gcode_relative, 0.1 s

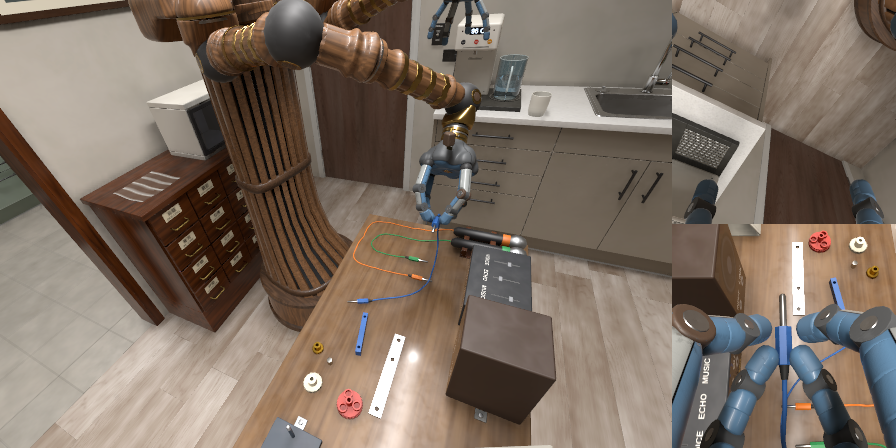R 784 -234 299, 18 -70 -69, -80 30 -52, 21, tips 0 -27 179, 27 0 179, 7 13 176, -13 -6 176. L 469 569 527, 0 0 -100, 0 -100 0, 195, tips 0 110 179, 110 0 179, 0 -110 179, -110 0 179. Base. Camera 985 -786 754, -53 56 -63, 77 62 -10

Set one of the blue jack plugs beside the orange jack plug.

T1 G91 G1 X1.2 Y-9.0 Z15.6 A-0.7 B-0.3 C3.6 S5.2
